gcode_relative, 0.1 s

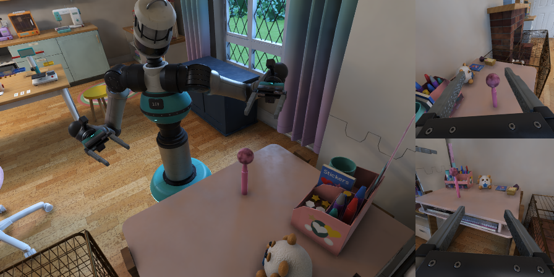R 350 -52 142, 38 91 -14, 91 -40 -11, 80. L 245 436 270, 96 -22 -20, -23 -97 -4, 80. Camera 890 441 645, -78 -22 -59, -22 97 -8

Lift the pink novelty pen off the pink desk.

T1 G91 G1 X-0.6 Y10.7 Z-0.2 A-0.3 B-0.2 C0.3 S80.0
T2 G91 G1 X1.8 Y-2.6 Z1.0 A1.6 B0.8 C-1.0 S80.0
